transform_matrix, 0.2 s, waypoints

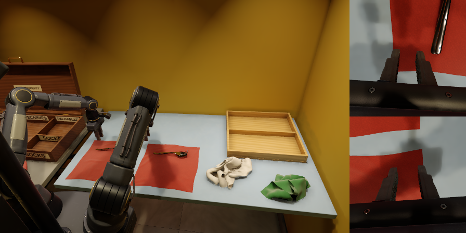R 556 -163 861, 0 0 -100, 100 0 0, 30. L 560 126 836, -1 0 -100, -100 0 1, 24. Base. Camera -357 -533 1634, 81 18 -56, 17 -98 -7
right matrix: 0.003 1.000 -0.005 0.556 1.000 -0.003 -0.002 -0.163 -0.002 -0.005 -1.000 0.861; gripper: 0.030
left matrix: -0.004 -1.000 -0.006 0.560 -1.000 0.004 0.001 0.126 -0.001 0.006 -1.000 0.836; gripper: 0.024
base: 0.000 0.000 0.000

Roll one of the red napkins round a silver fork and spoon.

right matrix: 0.004 1.000 -0.003 0.560 1.000 -0.004 0.001 -0.126 0.001 -0.003 -1.000 0.852
left matrix: -0.005 -1.000 0.000 0.563 -1.000 0.005 0.004 0.133 -0.004 0.000 -1.000 0.827; gripper: 0.022
